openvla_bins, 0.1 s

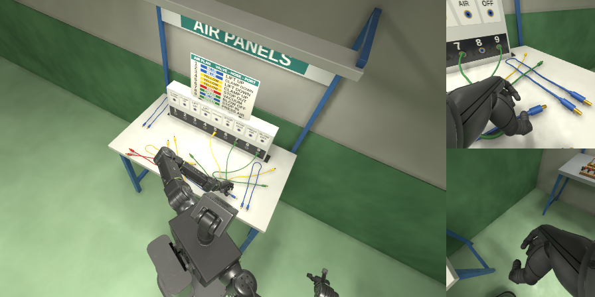R 402 573 1074, -37 -2 93, 85 40 34, 14, tips 14 21 90, 14 58 92, 5 37 62, -8 34 56, -18 33 50. L 47 278 1504, 38 76 53, -55 64 -53, 14, tips 14 -21 90, 14 -58 92, 5 -37 62, -8 -34 55, -18 -33 50. Base. Camera 2212, 10 -58 -81

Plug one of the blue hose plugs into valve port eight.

128 128 128 128 128 128 44 128 128 128 128 128 128 128 128 128 128 128 128 128 128 128 128 128 129 128 128 128 44 128 128 128 128 128 128 128 128 128 128 128 128 128 128 128 128 128 128
